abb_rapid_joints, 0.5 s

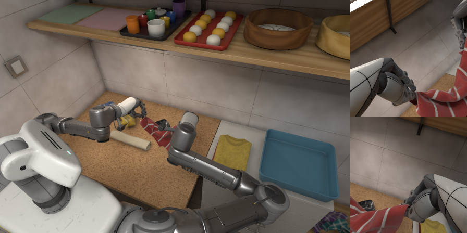R joints 50 52 -52 141 19 -86 95, 581 -102 1101, 33 34 -88, 94 -8 32, 0, tips 17 40 135, 26 50 134, 4 48 134, -11 47 60. L joints 49 53 -55 142 9 -83 73, 582 110 1109, 48 -13 -87, -84 23 -50, 0, tips 17 -40 135, 26 -54 135, 7 -54 136, -11 -46 60. Torso joints 751. Base. Camera -28 -374 1806, 64 33 -69, 41 -91 -5
T_ROB_R: MoveAbsJ [49.6,52.5,-52.3,141.3,19.4,-85.8,94.6], vmax, fine, tool0;
T_ROB_R: g_MoveTo 0.0;
T_ROB_R: Set_thumb [16.7,39.9,134.8];
T_ROB_R: Set_index [26.0,50.0,134.2];
T_ROB_R: Set_middle [4.2,48.0,133.9];
T_ROB_R: Set_ring [-10.8,46.9,60.3];
T_ROB_L: MoveAbsJ [48.6,52.7,-54.7,142.1,9.0,-83.0,72.8], vmax, fine, tool0;
T_ROB_L: g_MoveTo 0.0;
T_ROB_L: Set_thumb [16.7,-40.1,135.0];
T_ROB_L: Set_index [26.0,-53.7,134.9];
T_ROB_L: Set_middle [7.5,-53.7,136.4];
T_ROB_L: Set_ring [-10.7,-46.2,60.0];
Set_torso [750.9];
Set_base [0.0,0.0,0.0];

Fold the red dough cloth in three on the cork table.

T_ROB_R: MoveAbsJ [55.0,53.0,-53.2,142.2,23.1,-89.9,90.2], vmax, fine, tool0;
T_ROB_R: Set_thumb [19.3,59.7,127.4];
T_ROB_R: Set_index [23.2,43.5,131.2];
T_ROB_R: Set_middle [5.2,42.5,130.8];
T_ROB_R: Set_ring [-10.8,46.3,60.4];
T_ROB_L: MoveAbsJ [45.7,54.9,-54.0,141.8,9.8,-77.9,71.4], vmax, fine, tool0;
T_ROB_L: Set_thumb [18.7,-61.0,127.1];
T_ROB_L: Set_index [23.6,-47.2,132.5];
T_ROB_L: Set_middle [5.7,-42.0,130.5];
T_ROB_L: Set_ring [-10.7,-45.4,60.7];
